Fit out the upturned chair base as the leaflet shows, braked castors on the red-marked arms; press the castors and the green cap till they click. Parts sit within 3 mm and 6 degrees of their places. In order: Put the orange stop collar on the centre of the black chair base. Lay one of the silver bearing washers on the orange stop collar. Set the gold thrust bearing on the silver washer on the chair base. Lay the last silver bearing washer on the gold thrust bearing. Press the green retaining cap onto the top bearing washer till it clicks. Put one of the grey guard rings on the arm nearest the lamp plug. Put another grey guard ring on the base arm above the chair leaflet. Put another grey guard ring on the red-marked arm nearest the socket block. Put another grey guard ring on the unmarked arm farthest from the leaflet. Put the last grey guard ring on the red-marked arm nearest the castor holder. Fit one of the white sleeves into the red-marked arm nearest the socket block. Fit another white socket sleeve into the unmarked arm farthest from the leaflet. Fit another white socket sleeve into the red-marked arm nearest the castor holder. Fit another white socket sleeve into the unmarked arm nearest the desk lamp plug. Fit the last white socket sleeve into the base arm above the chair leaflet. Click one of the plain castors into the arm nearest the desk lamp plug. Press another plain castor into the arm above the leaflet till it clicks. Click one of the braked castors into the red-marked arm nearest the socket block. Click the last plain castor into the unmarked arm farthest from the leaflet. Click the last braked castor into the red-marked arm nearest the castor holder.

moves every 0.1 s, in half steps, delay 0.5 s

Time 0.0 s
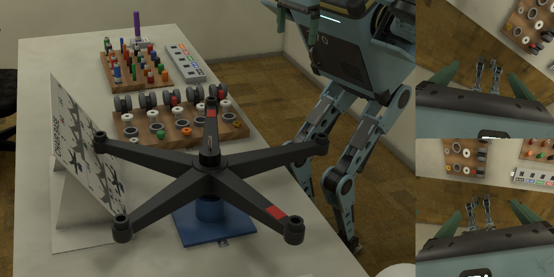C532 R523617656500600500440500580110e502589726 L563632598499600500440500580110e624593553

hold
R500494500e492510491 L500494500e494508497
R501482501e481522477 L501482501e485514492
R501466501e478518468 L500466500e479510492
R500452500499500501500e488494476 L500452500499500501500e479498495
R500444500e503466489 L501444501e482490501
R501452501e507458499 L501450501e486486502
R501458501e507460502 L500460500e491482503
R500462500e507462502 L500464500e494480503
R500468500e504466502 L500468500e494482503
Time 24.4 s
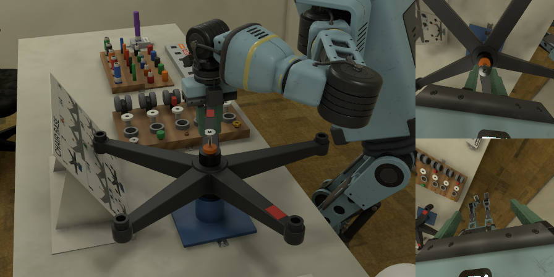C532 R545594672500600500552500586110e598574716 L501652501500600500595500530026e563606456

hold
L500510500
L500522500
L500526500
L500524500
L500514500
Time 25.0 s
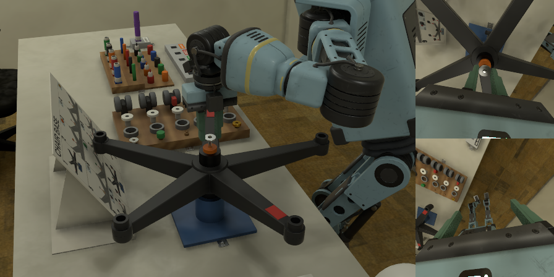C532 R545594672500600500552500586110e598574716 L501655501500600500596500530026e564606456

Le500508500
hold
hold
L500502500500500500511
hold
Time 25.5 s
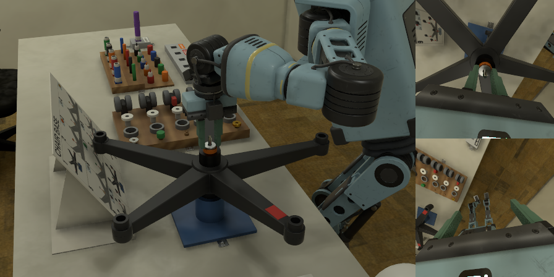C532 R545594672500600500552500586110e598574716 L501660501500600500596500530026e564606456

hold
hold
hold
hold
L500486500
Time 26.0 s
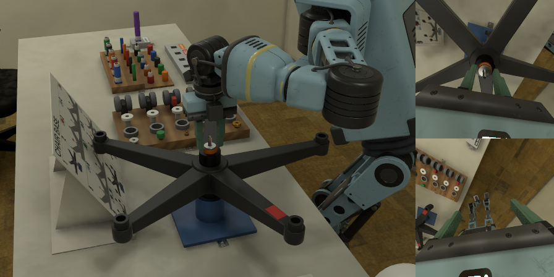C532 R545594672500600500552500586110e598574716 L501661501500600500596500530037e564607456

L500472500
L499466501
L497468506500500500506
L493472534
L488474566e430504508
L487478592
L491480602
L498482603
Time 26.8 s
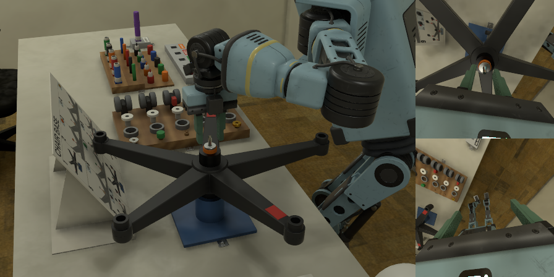C532 R545594672500600500552500586110e598574716 L501655501500600500595500530037e563606456

L504486603
L508490605
L511492605
L515496604
L519502603
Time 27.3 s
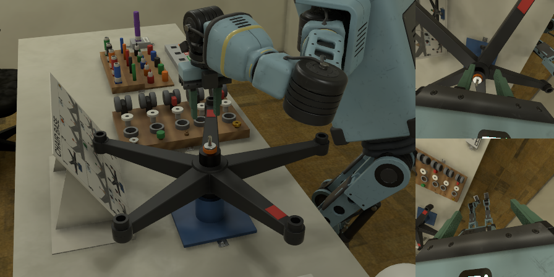C532 R545594672500600500552500586110e598574716 L499648522500600500595500530043e539606461

L524508601e407502587
L525518600e416500595
L527530596
L530544590
L530556582
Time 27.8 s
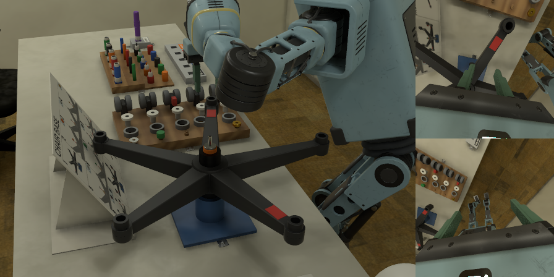C532 R545594672500600500552500586110e598574716 L502646551500600499596500530043e509606479

L532566575
L532576566
L531582556e482542569
L531586548e490544559
L528588542
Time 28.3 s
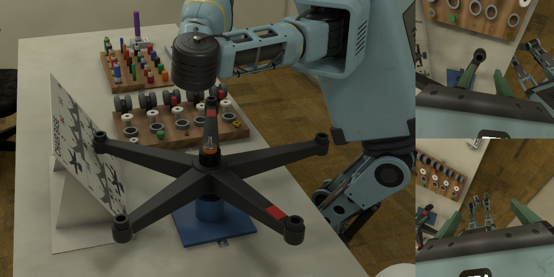C532 R545594672500600500552500586110e598574716 L509654577500600499596500530043e490610505

L527586535
L525578529
L518556522
L511534512
L505516506
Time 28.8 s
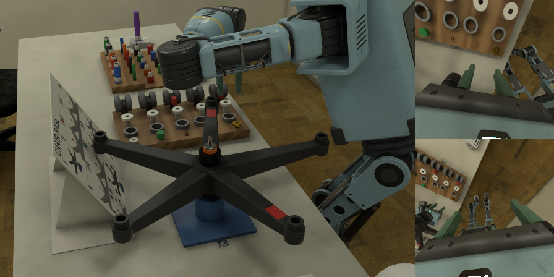C532 R545594672500600500552500586110e598574716 L517676593500600499595500530043e485623525

L503508503
hold
hold
hold
hold
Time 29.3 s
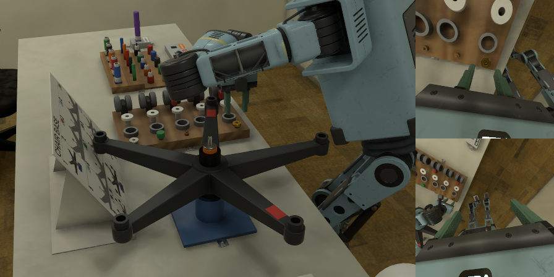C532 R545594672500600500552500586110e598574716 L522692599500600499596500530043e487632532

hold
L500516500
L500532500
L501540499
L501536499
L500524500e501506499
L500512500
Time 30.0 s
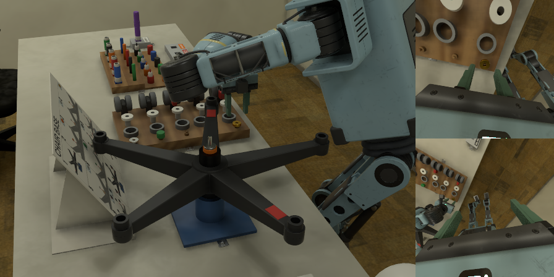C532 R545594672500600500552500586110e598574716 L522694600500600500596500530043e487633532

hold
hold
L500500500501500499471
hold
L500500500500500500500
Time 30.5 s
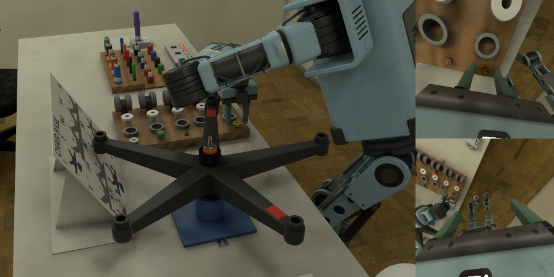C532 R545594672500600500552500586110e598574716 L522701599500600500596500530043e488636531

hold
hold
hold
L500484500
L499464499
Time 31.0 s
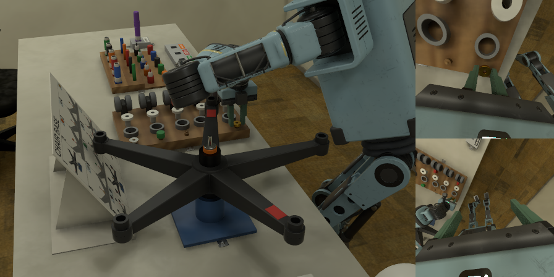C532 R545594672500600500552500586110e598574716 L522702599500600500596499530025e488636531

L489442488
L481426477
L475414471
L473406468e493438460
L471404464e497438453
L472406461e503442448
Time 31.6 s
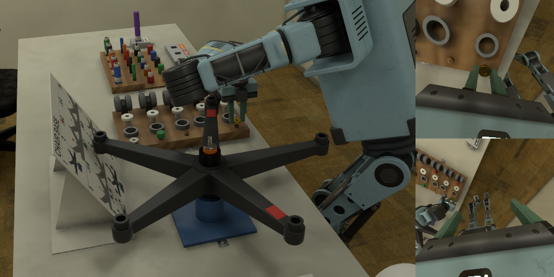C532 R545594672500600500552500586110e598574716 L522696599500600500596500530025e487633530

L472412452e512446440
L469416444
L468424434
L468434425
L469446417
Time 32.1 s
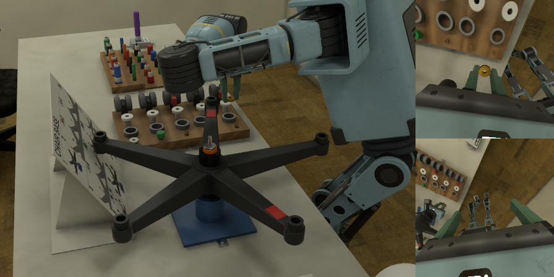C532 R545594672500600500552500586110e598574716 L515672590500600501595500530025e486617517

L469460408
L472474403
L474486399
L477496396
L481500395
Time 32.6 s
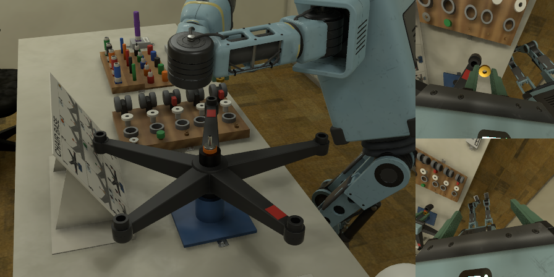C532 R545594672500600500552500586110e598574716 L507651572500600501596499530025e496607494

L486502395e606502431
L489504395
L495508395
L499510394
L505510403e599502474
